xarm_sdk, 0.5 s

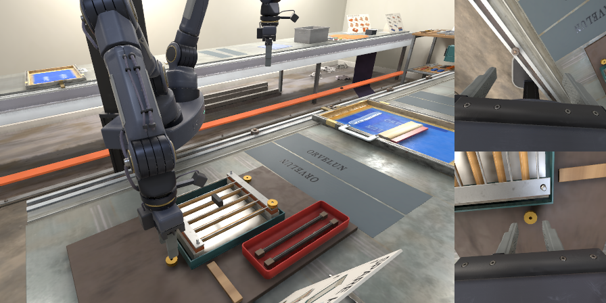R 239 -642 73, 0 1 -100, 65 -76 -1, 39. L 442 57 330, 0 0 -100, 0 -100 0, 110. Base. Camera 440 -1064 544, -13 87 -48, 99 13 -3
right.set_servo_cartesian([239.5, -641.7, 72.6, -179.6, -0.2, 40.7])
right.set_gripper_position(305)
left.set_servo_cartesian([442.1, 57.1, 330.3, -179.9, 0.1, 0.0])
left.set_gripper_position(850)
base.move(0.0, 0.0, 0.0)

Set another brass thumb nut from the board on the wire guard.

right.set_servo_cartesian([240.1, -641.2, 46.6, -179.9, -0.1, 34.6])
left.set_servo_cartesian([441.9, 56.9, 330.4, -180.0, 0.1, 0.0])
